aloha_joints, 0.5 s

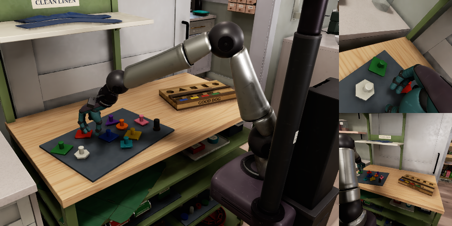R joints -41 28 -1 88 -22 29 33, 532 371 93, 3 1 -100, 92 38 3, 29, tips 15 25 125, 24 69 125, 6 68 125, -10 41 66, -21 39 60. Torso joints 600. Base. Camera -322 758 625, 67 -59 -45, -66 -75 2
[-0.714, 0.480, -0.017, 1.529, -0.380, 0.511, 0.580, 0.30, 0.015, 0.025, 0.125, 0.024, 0.069, 0.125, 0.006, 0.068, 0.125, -0.010, 0.041, 0.066, -0.021, 0.039, 0.060, 0.600, 0.000, 0.000, 0.000]

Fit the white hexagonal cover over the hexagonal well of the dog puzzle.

[-0.862, 0.579, -0.088, 1.435, -0.443, 0.548, 0.757, 0.30, 0.015, 0.024, 0.125, 0.024, 0.068, 0.125, 0.006, 0.069, 0.125, -0.010, 0.041, 0.066, -0.021, 0.039, 0.060, 0.600, 0.000, 0.000, 0.000]
